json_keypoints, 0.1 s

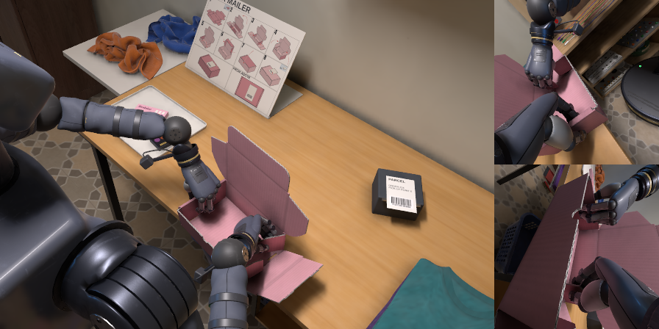R 468 -168 821, 51 -41 -76, 63 78 1, 0, tips 15 38 124, 21 50 124, 3 49 125, -13 49 121, -28 49 109. L 463 33 819, 3 5 -100, 25 97 6, 4, tips 16 -31 125, 20 -49 123, 5 -49 119, -11 -44 56, -22 -42 51. Base. Camera -72 -449 1752, 58 37 -73, 57 -82 4
{"right": {"points": [407.3, -119.1, 912.4, 462.0, -175.6, 821.3, 474.6, -160.1, 821.4], "thumb": [15.1, 37.8, 124.0], "index": [21.5, 50.5, 124.3], "middle": [2.8, 49.0, 125.2], "ring": [-12.6, 48.9, 121.2], "little": [-28.1, 49.1, 109.3]}, "left": {"points": [459.0, 26.8, 939.0, 465.9, 44.2, 819.9, 460.0, 21.3, 818.5], "thumb": [15.7, -30.8, 124.8], "index": [20.1, -49.5, 122.5], "middle": [5.4, -49.4, 118.7], "ring": [-10.7, -44.5, 56.2], "little": [-22.3, -41.7, 50.6]}, "base": [0.0, 0.0, 0.000]}

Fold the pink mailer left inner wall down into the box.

{"right": {"points": [410.3, -120.0, 905.2, 463.7, -176.8, 813.4, 476.3, -161.3, 813.4], "thumb": [22.2, 62.0, 113.9], "index": [19.9, 38.3, 118.6], "middle": [5.5, 36.4, 117.6], "ring": [-12.2, 45.6, 120.4], "little": [-28.0, 49.1, 109.3]}, "left": {"points": [463.8, 32.9, 920.9, 467.8, 48.9, 801.6, 463.0, 29.5, 800.5], "thumb": [16.2, -42.1, 123.4], "index": [19.8, -41.6, 118.9], "middle": [5.0, -42.1, 114.8], "ring": [-10.8, -44.6, 57.3], "little": [-21.9, -41.8, 50.7]}}
